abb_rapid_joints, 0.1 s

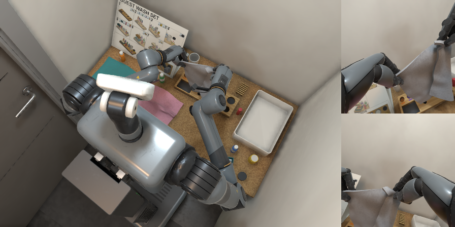R joints 8 31 -44 129 -15 -58 70, 515 -22 365, 40 40 -82, 90 -4 43, 1, tips 15 37 124, 24 52 126, 6 56 126, -13 47 121. L joints -8 32 -26 130 7 -53 51, 508 131 292, 25 -40 -88, -97 -7 -25, 0, tips 17 -38 125, 24 -53 126, 6 -54 126, -13 -48 121. Torso joints 854. Base. Camera -70 -226 1408, 29 22 -93, 60 -80 0
T_ROB_R: MoveAbsJ [7.7,31.0,-44.2,129.5,-15.1,-58.2,70.2], vmax, fine, tool0;
T_ROB_R: g_MoveTo 0.8;
T_ROB_R: Set_thumb [15.2,36.7,123.9];
T_ROB_R: Set_index [23.9,52.5,125.6];
T_ROB_R: Set_middle [5.6,55.6,126.1];
T_ROB_R: Set_ring [-12.6,47.3,120.6];
T_ROB_L: MoveAbsJ [-7.8,31.5,-25.7,129.7,6.6,-52.5,51.2], vmax, fine, tool0;
T_ROB_L: g_MoveTo 0.0;
T_ROB_L: Set_thumb [17.1,-38.1,124.9];
T_ROB_L: Set_index [24.0,-53.0,125.7];
T_ROB_L: Set_middle [5.6,-53.5,125.8];
T_ROB_L: Set_ring [-12.6,-47.9,121.0];
Set_torso [854.2];
Set_base [0.0,0.0,0.0];

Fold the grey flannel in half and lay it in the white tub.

T_ROB_R: MoveAbsJ [6.3,33.6,-42.3,128.7,-8.9,-51.6,69.4], vmax, fine, tool0;
T_ROB_R: g_MoveTo 0.0;
T_ROB_R: Set_thumb [21.4,73.2,105.8];
T_ROB_R: Set_index [21.9,29.0,114.4];
T_ROB_R: Set_middle [5.6,42.3,119.7];
T_ROB_R: Set_ring [-13.1,47.1,120.5];
T_ROB_L: MoveAbsJ [-7.2,33.3,-26.5,131.7,3.8,-55.3,49.6], vmax, fine, tool0;
T_ROB_L: Set_thumb [22.4,-77.6,104.1];
T_ROB_L: Set_index [21.9,-29.1,114.4];
T_ROB_L: Set_middle [5.6,-40.7,118.6];
T_ROB_L: Set_ring [-13.1,-48.3,121.0];
